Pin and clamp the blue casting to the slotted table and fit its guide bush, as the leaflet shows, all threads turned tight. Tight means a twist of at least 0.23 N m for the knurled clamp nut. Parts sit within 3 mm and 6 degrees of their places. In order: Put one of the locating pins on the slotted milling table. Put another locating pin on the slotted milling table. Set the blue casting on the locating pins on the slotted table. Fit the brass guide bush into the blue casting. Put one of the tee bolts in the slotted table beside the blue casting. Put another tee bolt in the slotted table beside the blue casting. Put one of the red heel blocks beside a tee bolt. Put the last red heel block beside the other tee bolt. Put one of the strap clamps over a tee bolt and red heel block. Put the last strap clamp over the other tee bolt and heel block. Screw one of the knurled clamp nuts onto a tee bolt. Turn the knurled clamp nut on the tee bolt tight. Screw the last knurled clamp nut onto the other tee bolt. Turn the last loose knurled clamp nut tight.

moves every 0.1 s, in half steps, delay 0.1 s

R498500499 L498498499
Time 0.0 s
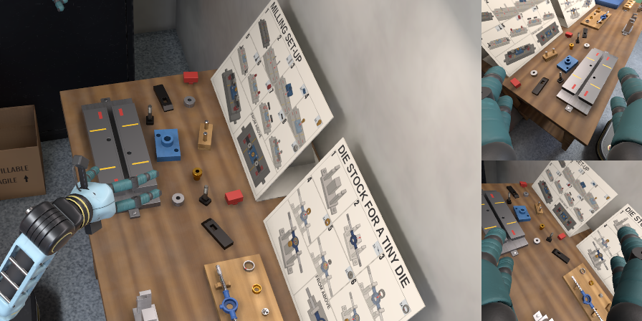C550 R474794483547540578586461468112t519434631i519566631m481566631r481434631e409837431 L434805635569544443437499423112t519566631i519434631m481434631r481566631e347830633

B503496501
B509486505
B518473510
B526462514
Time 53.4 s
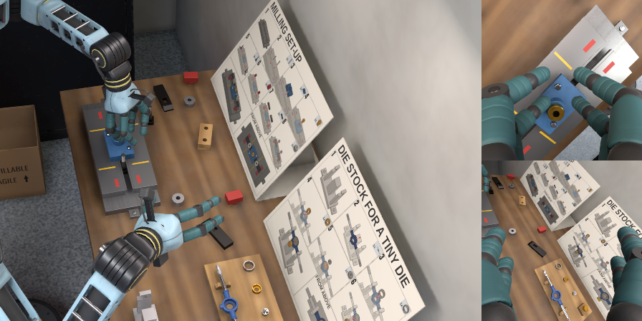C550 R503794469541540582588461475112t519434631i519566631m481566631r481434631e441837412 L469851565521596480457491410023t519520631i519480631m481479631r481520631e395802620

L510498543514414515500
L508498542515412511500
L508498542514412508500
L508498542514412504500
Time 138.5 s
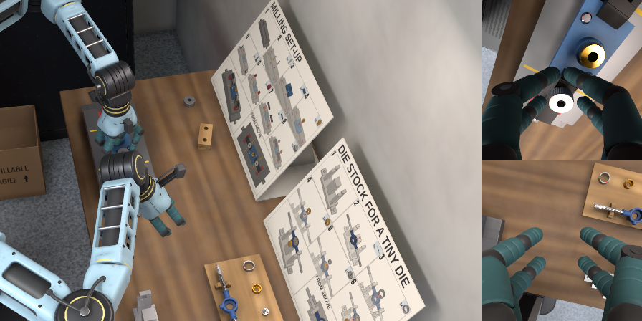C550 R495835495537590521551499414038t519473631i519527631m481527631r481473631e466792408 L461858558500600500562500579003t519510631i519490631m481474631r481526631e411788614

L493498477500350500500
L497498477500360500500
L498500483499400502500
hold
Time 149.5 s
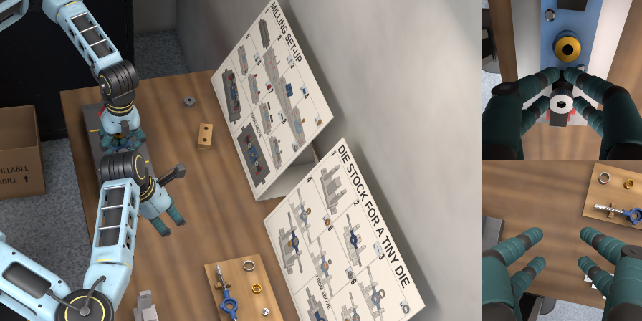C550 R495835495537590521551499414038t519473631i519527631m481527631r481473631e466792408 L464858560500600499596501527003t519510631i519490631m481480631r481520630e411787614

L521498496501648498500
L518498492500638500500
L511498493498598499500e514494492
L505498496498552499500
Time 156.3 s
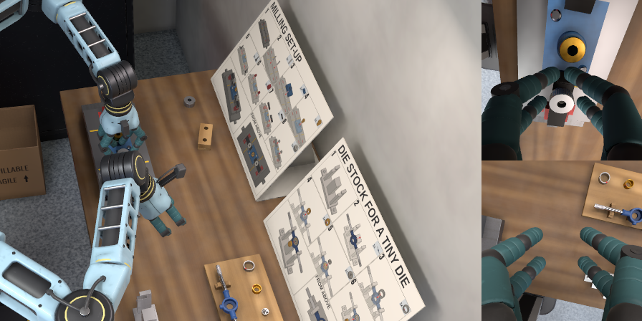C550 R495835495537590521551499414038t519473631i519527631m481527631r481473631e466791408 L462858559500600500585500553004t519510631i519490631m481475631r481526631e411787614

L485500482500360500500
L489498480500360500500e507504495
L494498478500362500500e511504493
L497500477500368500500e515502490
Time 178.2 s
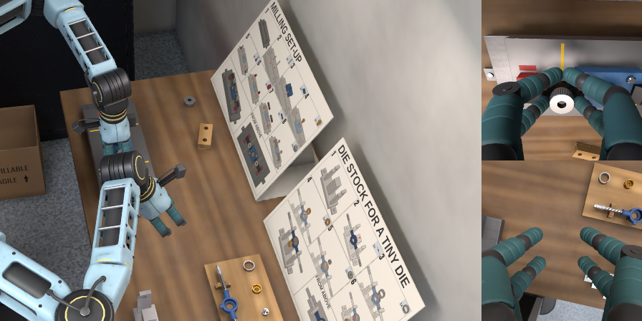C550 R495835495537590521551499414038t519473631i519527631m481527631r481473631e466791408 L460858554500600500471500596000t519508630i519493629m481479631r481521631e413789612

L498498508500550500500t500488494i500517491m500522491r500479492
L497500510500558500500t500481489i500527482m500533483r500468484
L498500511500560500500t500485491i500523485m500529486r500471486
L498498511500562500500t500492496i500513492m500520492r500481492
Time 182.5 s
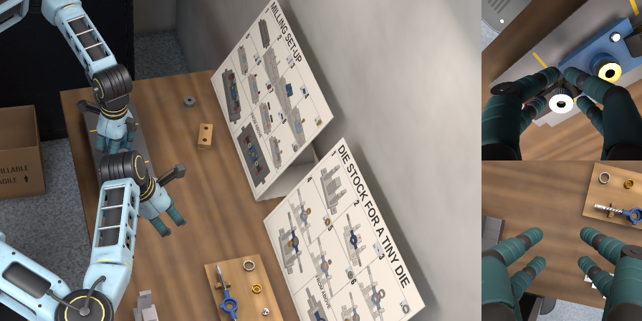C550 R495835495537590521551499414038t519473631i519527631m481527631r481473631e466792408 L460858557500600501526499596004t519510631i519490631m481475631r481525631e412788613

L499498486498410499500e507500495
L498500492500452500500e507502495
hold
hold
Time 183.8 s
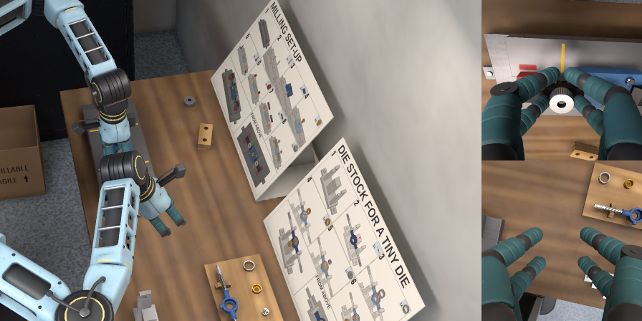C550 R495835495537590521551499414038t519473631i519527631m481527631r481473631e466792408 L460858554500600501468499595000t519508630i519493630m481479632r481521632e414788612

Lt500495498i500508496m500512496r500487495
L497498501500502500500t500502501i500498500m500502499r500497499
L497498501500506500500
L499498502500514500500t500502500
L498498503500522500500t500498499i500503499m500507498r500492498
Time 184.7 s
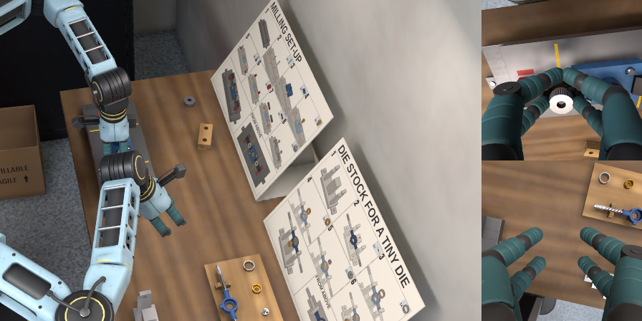C550 R495835495537590521551499414038t519473631i519527631m481527631r481473631e466792408 L460858555500600500487500599000t519506629i519495628m481480630r481519631e413788613

L499498509498564499500t500501500i500501499m500507498r500493498
L497498510500564500500t500504501i500497501m500502499r500497499
L497498510501564498500i500497501r500497499
L500500507501562498500m500503499
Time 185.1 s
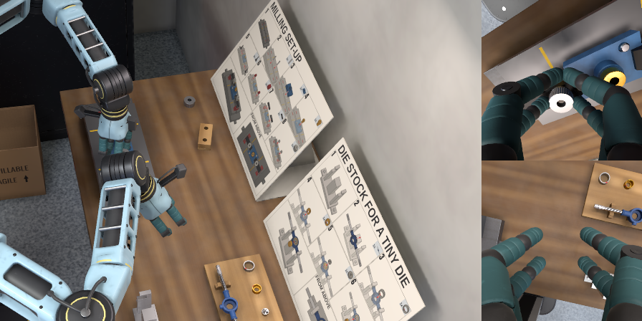C550 R495835495537590521551499414038t519473631i519527631m481527631r481473631e466792408 L460858556500600500523500597000t519508629i519494629m481479631r481520631e412788614

L505500507500562500500t500491496i500512493m500518494r500482493e503492499
L505500507500562500500t500480489i500527482m500533484r500467483
L505498507500562500500t500475484i500534472m500541474r500458473
L505498507501562498500t500482489i500526481m500535481r500465480
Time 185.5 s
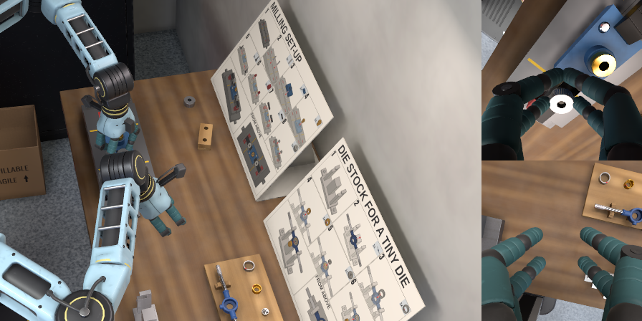C550 R495835495537590521551499414038t519473631i519527631m481527631r481473631e466792408 L461858558500600500557500583000t519507628i519496628m481480630r481520630e411788614

L506498506501562498500t500489494i500518488m500526488r500473487
L506498506501564498500t500495497i500509494m500517493r500482493
L506498506500564500500t500502501i500500499m500508498r500491498
L505498507500560500500t500505502i500494502m500502500r500497500
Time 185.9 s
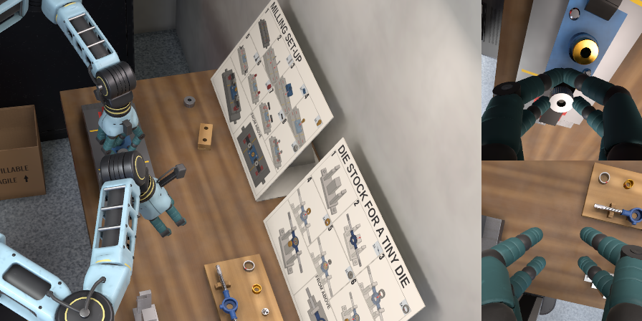C550 R495835495537590521551500414038t519473631i519527631m481527631r481473631e466792408 L463858559500600500582500557000t519507628i519496627m481480630r481519630e411787614

L501498505500542500500i500494502r500497499
L501500503m500503499
L498500499500508500500t500490495i500514493m500520492r500480492
L498500499t500479488i500530480m500535481r500465481
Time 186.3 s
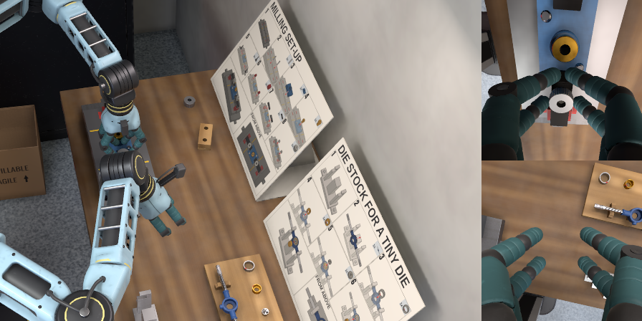C550 R495835495537590521551499414038t519473631i519527631m481527631r481473631e466792408 L463858560500600500594500533004t519511630i519491629m481478631r481521631e411787614

Lt500475484i500535472m500542473r500458473
Lt500480487i500528478m500539477r500461476
Lt500487492i500520486m500531484r500469484
Lt500493496i500512492m500523490r500477490
L498498499501504498500t500499499i500503498m500513495r500486495
L500498500501518498500t500505502i500493502m500503499r500497499
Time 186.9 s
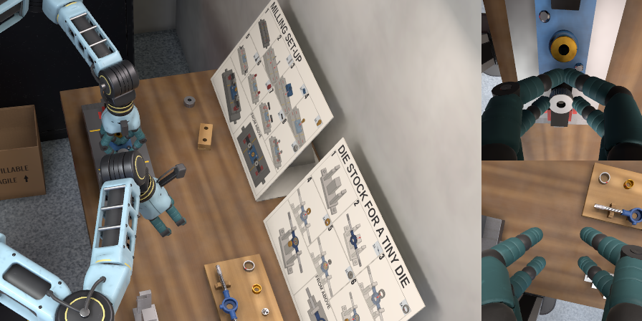C550 R495835495537590521551499414038t519473631i519527631m481527631r481473631e466792408 L463858560500600500595500533000t519507627i519496626m481480630r481519630e411788614

L504498500500536500500t500506502i500492503m500503499r500497499
L506498501500550500500t500505502
L507500500500558500500t500492497i500511495m500518494r500482494
L507500500500558500500t500479489i500528481m500534483r500466482e509496496
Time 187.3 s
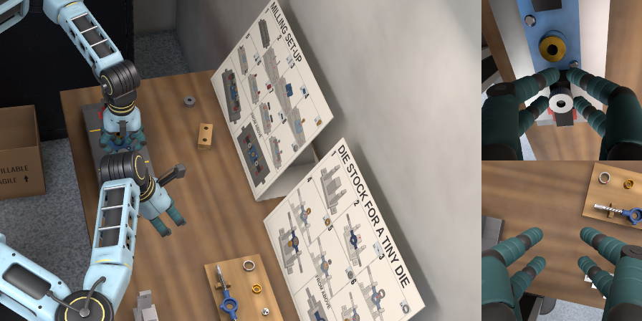C550 R495835495537590521551499414038t519473631i519527631m481527631r481473631e466792408 L464858560500600500599500512007t519513629i519490629m481478630r481520631e412788613

L507500500500558500500t500473484i500536472m500542474r500458473
L507498500500558500500t500480487i500528478m500540476r500461475
L507498500501560498500t500487492i500520486m500532483r500468483
L507498500501560498500t500493496i500512493m500523490r500477490
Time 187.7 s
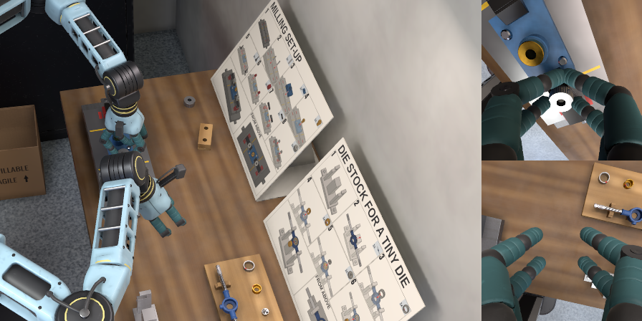C550 R495835495537590521551500414038t519473631i519527631m481527631r481473631e466792408 L466858559500600500598500478000t519506627i519497625m481480630r481518630e413787613

L509500501500560500500t500499499i500503498m500514495r500486495
L508500498500558500500t500505502i500493503m500504499r500496499
L506500494500558500500t500506503i500491504m500503500r500498500
L504498493498560499500r500497499
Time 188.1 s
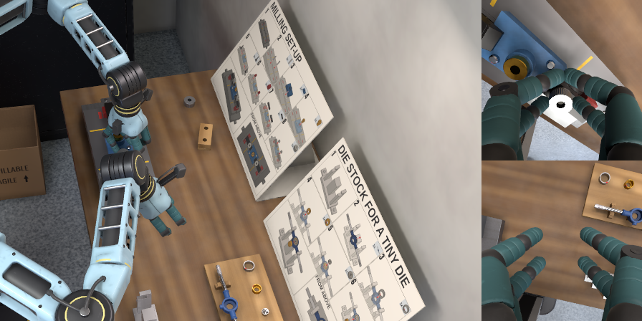C550 R495835495537590521551499414038t519473631i519527631m481527631r481473631e466792408 L468858559500600500585500447000t519510628i519494627m481478631r481520631e414787612

L504498493498558499500t500493497i500510495m500518493r500482493
L502498497501542498500t500479488i500528481m500534482r500466482
L501500498501522498500t500473483i500536472m500543473r500458473
Lt500481488i500527479m500540476r500461476
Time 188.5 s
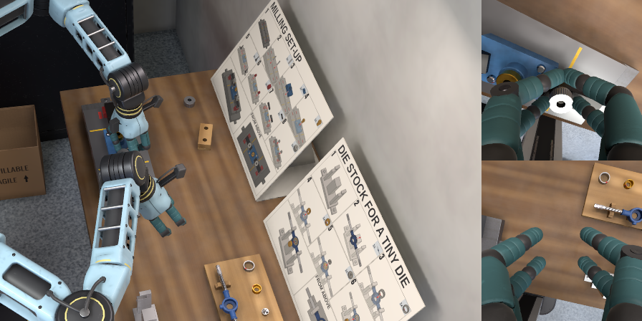C550 R495835495537590521551499414038t519473631i519527631m481527631r481473631e466792408 L468858558500600500565500424000t519506627i519497625m481480630r481519630e415787611

Lt500487493i500519487m500532484r500468483
Lt500493496i500511493m500524489r500476489
Lt500499500i500502499m500515495r500486495
Lt500506503i500493503m500505499r500496499
Lt500507503i500491504m500503499r500498499
L498498499500506500500t500505502m500503499r500497499e504494498
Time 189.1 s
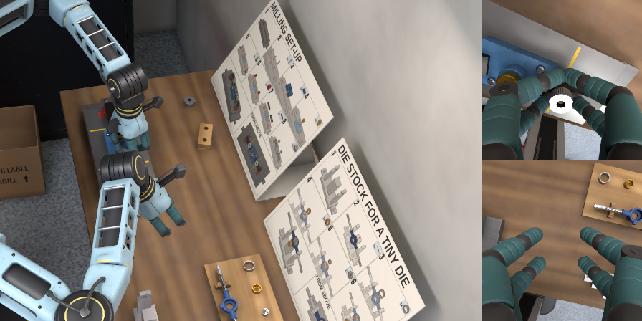C550 R495835495537590521551499414038t519473631i519527631m481527631r481473631e466792408 L469858558500600500564500423000t519509628i519495626m481479631r481520631e415787611

L500500496500524500500t500490495i500513493m500522491r500478491e506494497
L501500494500542500500t500477487i500531479m500537480r500463480
L501498491500556500500t500474483i500536472m500543473r500458473
L502498489500560500500t500482489i500526481m500538478r500462477
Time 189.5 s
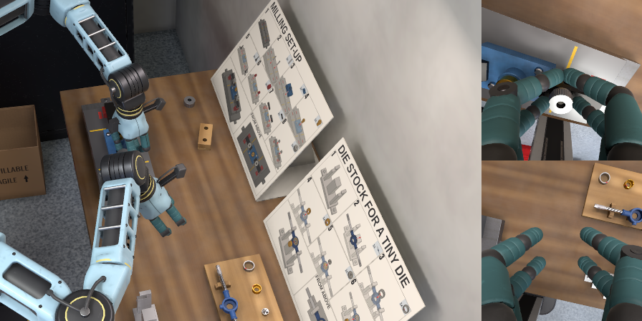C550 R495835495537590521551499414038t519473631i519527631m481527631r481473631e466792408 L469858558500600500555500417000t519507627i519496625m481479630r481519630e416787610

L502498489500562500500t500488494i500518488m500530485r500470485
L501498491500560500500t500494498i500509495m500522491r500479491
L500498493500542500500t500501501i500501500m500513496r500488496
Lt500507503i500491504m500502499r500498499
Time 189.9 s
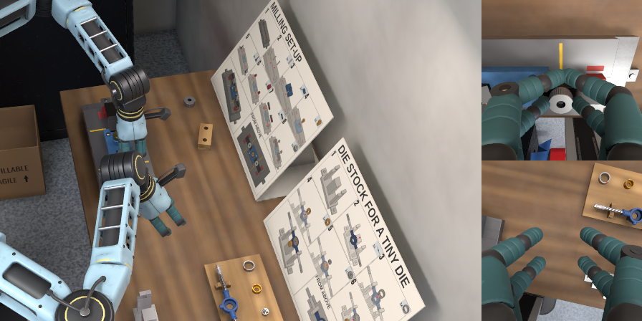C550 R495835495537590521551499414038t519473631i519527631m481527631r481473631e466792408 L469858556500600500524500403000t519507627i519497625m481480630r481519630e417787610

L495498497500508500500
Lm500503499
Lt500489495i500514492m500522492r500479492
L497500501t500477487i500531478m500537480r500464480
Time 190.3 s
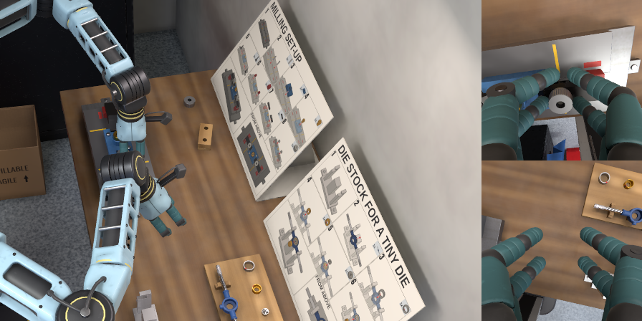C550 R495835495537590521551499414038t519473631i519527631m481527631r481473631e466792408 L470858556500600500514500401008t519513630i519489629m481478631r481520630e417787609

Lt500473483i500535472m500543473r500458473
Lt500484491i500524484m500535480r500466480
Lt500505505i500495504m500495500r500505500
Lm500488500r500511500
Li500495504r500510499
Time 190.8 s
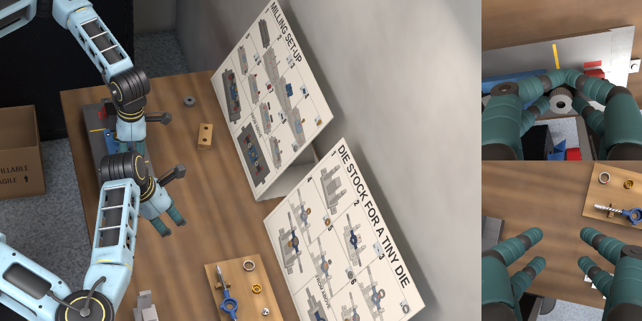C550 R495835495537590521551499414038t519473631i519527631m481527631r481473631e466792408 L470858556500600500514500401000t519507628i519497625m481479630r481519630e417787609

Lt500501501i500495504m500490500r500511500
Lm500499500r500502500
Lm500504501r500498501
Lt500499500m500506501r500496501
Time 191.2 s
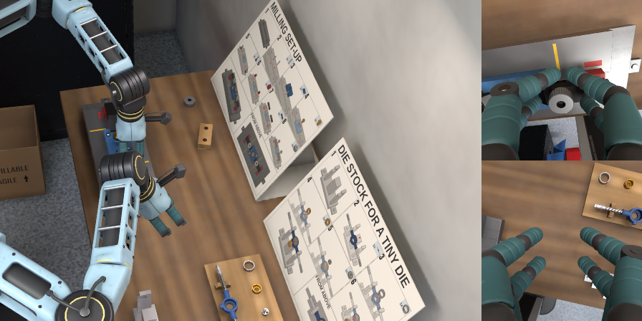C550 R495835495537590521551499414038t519473631i519527631m481527631r481473631e466792408 L469858556500600500514500401005t519511632i519491630m481469630r481530630e417787609

Li500501500
Lt500499500i500501500
hold
hold
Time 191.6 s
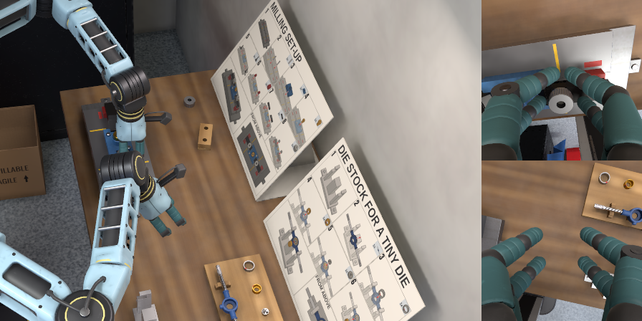C550 R495835495537590521551499414038t519473631i519527631m481527631r481473631e466792408 L470858556500600500514500401004t519510631i519490631m481474631r481526631e417787609

L496498507500454500500
L492498514500408500500
L489498519500374500500e486498512
L484500519500364500500e486498512
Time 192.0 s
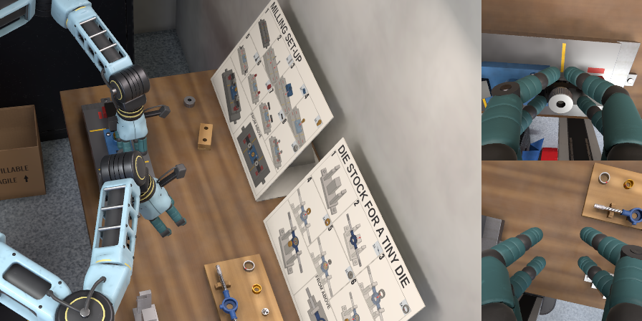C550 R495835495537590521551500414038t519473631i519527631m481527631r481473631e466792408 L469858557500600500544500410003t519510631i519491631m481474631r481526631e416787610

L482500515500360500500e482494510
L478500510500360500500
L476498505500358500500
L476498502502360501500
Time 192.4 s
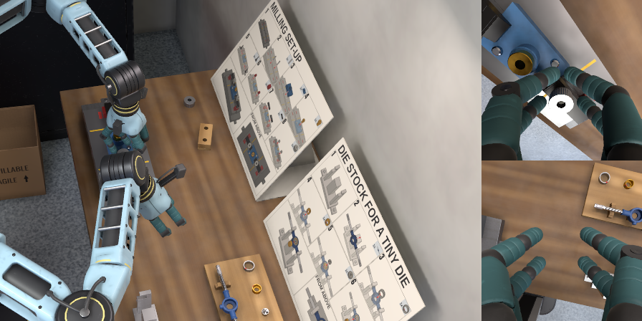C550 R495835495537590521551499414038t519473631i519527631m481527631r481473631e466792408 L466858560500600499596499471003t519510631i519491631m481474631r481526631e413786612

L476500497502358501500
L476500493499360502500
L479500488499360502500e499502502
L481500484499360502500e503500499
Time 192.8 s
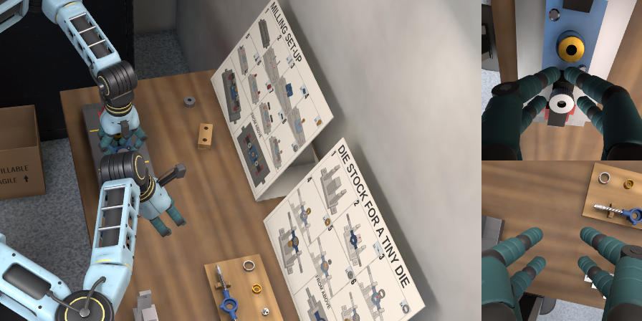C550 R495835495537590521551499414038t519473631i519527631m481527631r481473631e466792408 L462858559500600500586500551003t519510631i519491631m481474631r481526631e411787614

L485498482500358500500
L489498480500358500500
L494498478500358500500
L497500477499366502500
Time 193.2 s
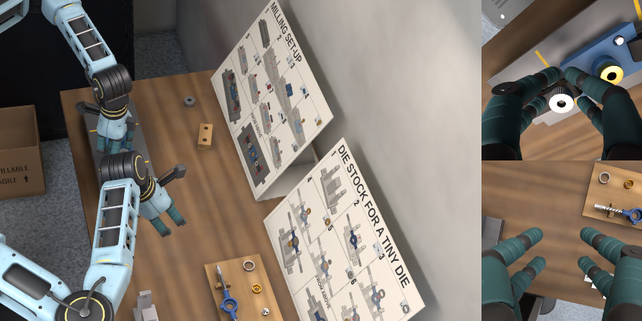C550 R495835495537590521551499414038t519473631i519527631m481527631r481473631e466792408 L460858556500600500520500598003t519510631i519491631m481474631r481526631e412788614

L498500483499406502500
L498500492500450500500
hold
hold
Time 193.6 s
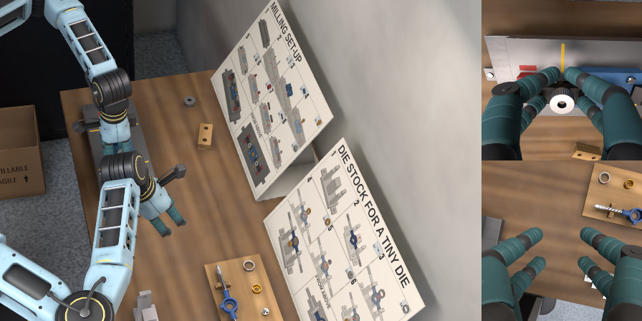C550 R495835495537590521551499414038t519473631i519527631m481527631r481473631e466792408 L460858554500600500469500595003t519510631i519491631m481474631r481526631e413789612

hold
hold
Lt500502500i500497500m500512500r500488500
hold
Lm500512500r500488500
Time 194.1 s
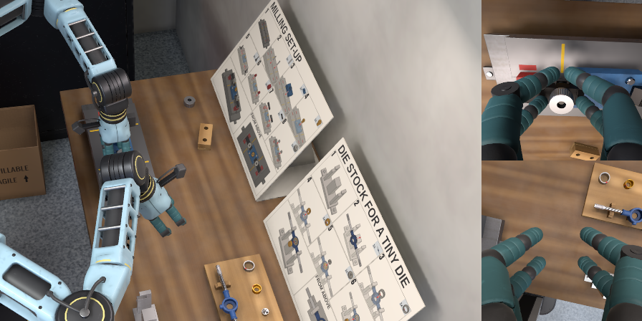C550 R495835495537590521551499414038t519473631i519527631m481527631r481473631e466792408 L460858554500600500468500595005t519511631i519490631m481478632r481522631e413789612

Lt500496498i500505498m500503498r500498498
Lt500492497i500511496m500508496r500493496
Lt500501500i500499500m500510498r500490498
Lm500512498r500488499
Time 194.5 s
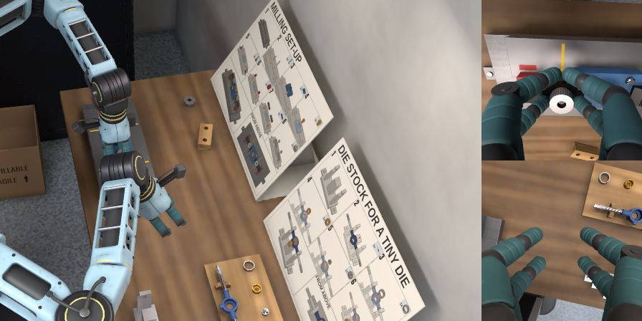C550 R495835495537590521551499414038t519473631i519527631m481527631r481473631e466792408 L460858554500600500468500595000t519507630i519493629m481479631r481521631e413789612

Lm500513498r500486499
Li500497501m500515497r500485498
Lm500517496r500484496
L498502499500504500500m500518495r500482495
L498502499499506502500m500520494r500481494
